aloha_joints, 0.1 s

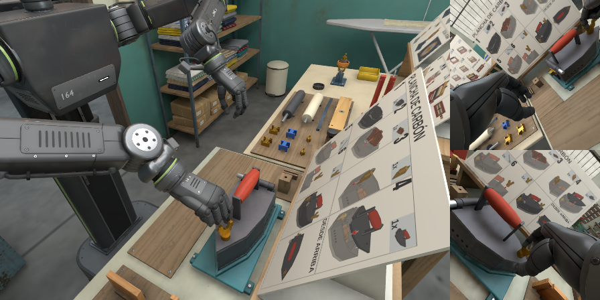R joints 99 40 -120 103 -141 46 -97, 600 -136 129, 17 3 -98, 97 16 18, 24, tips 13 12 105, 13 61 105, 5 37 62, -8 34 56, -18 33 51. L joints 112 46 -114 123 60 -68 84, 501 135 207, 0 1 -100, -100 3 0, 16, tips 12 -25 105, 20 -53 105, 5 -54 106, -9 -34 56, -18 -33 50. Torso joints 726. Base. Camera 773 -391 533, -39 69 -61, 88 47 -4
[1.947, 0.795, -1.987, 2.143, 1.048, -1.179, 1.467, 0.19, 0.012, -0.025, 0.105, 0.020, -0.053, 0.105, 0.005, -0.054, 0.106, -0.009, -0.034, 0.056, -0.018, -0.033, 0.050, 1.734, 0.695, -2.086, 1.798, -2.466, 0.798, -1.687, 0.30, 0.013, 0.012, 0.105, 0.013, 0.061, 0.105, 0.005, 0.037, 0.062, -0.008, 0.034, 0.056, -0.018, 0.033, 0.051, 0.726, 0.000, 0.000, 0.000]

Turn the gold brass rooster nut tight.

[1.948, 0.793, -1.987, 2.143, 1.049, -1.180, 1.468, 0.20, 0.012, -0.025, 0.105, 0.020, -0.053, 0.105, 0.005, -0.054, 0.106, -0.009, -0.034, 0.056, -0.017, -0.033, 0.050, 1.738, 0.713, -2.098, 1.743, -2.435, 0.736, -1.744, 0.33, 0.013, 0.012, 0.105, 0.013, 0.065, 0.106, 0.005, 0.037, 0.063, -0.008, 0.034, 0.056, -0.018, 0.033, 0.050, 0.726, 0.000, 0.000, 0.000]
